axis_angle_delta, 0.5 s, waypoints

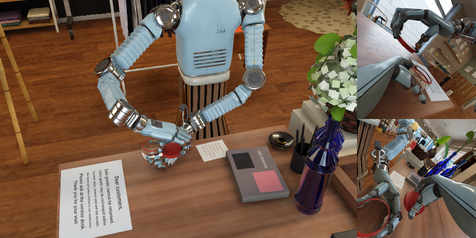R 467 -261 127, 3 -1 -100, 13 99 0, 67, tips 16 47 128, 25 130 127, 6 131 127, -12 124 122, -27 128 106. L 382 -323 54, -24 -95 -19, -97 24 0, 81, tips 17 -38 128, 25 -135 128, 7 -136 127, -11 -137 122, -28 -134 106. Camera 1380 -442 988, -77 18 -62, 24 97 -2

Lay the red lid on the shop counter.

right position: 7.8 5.6 -6.4; rotation: -0.01 -0.46 -0.89 6.6; gripper: 5.3; thumb: 0.1 1.4 0.1; index: -0.1 -1.2 0.1; middle: 0.0 -0.7 0.0; ring: 0.0 -0.1 0.0; little: 0.0 0.1 0.0
left position: 0.0 0.0 -0.1; rotation: 0.12 0.96 -0.25 0.4; gripper: 6.8; thumb: 0.0 0.0 0.1; index: 0.0 0.0 0.0; middle: 0.0 0.0 0.0; ring: 0.0 0.0 0.0; little: 0.0 -0.1 0.0
